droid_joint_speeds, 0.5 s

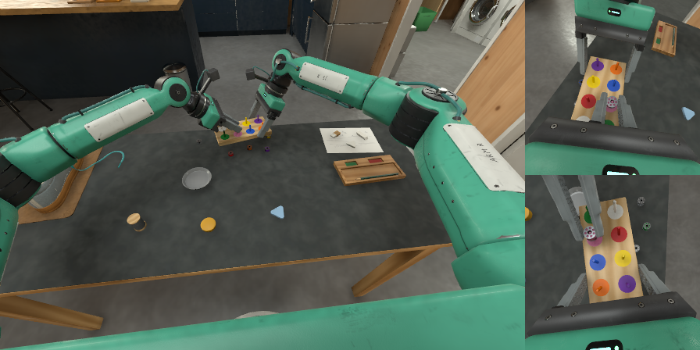R joints 87 20 -89 59 -66 77 -69, 735 -53 106, -11 47 -88, 97 25 1, 89. L joints 78 32 -78 86 99 -52 152, 696 14 136, 19 -70 -69, -97 -26 -1, 19. Torso joints 563. Camera 134 -8 550, 65 -7 -76, -11 -99 0

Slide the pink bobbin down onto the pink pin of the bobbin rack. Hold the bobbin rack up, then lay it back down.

[0.00, 0.00, 0.00, 0.00, 0.00, 0.00, 0.00, 0.28, -0.03, 0.00, -0.02, -0.01, -0.01, 0.03, -0.02, 0.88, 0.001]
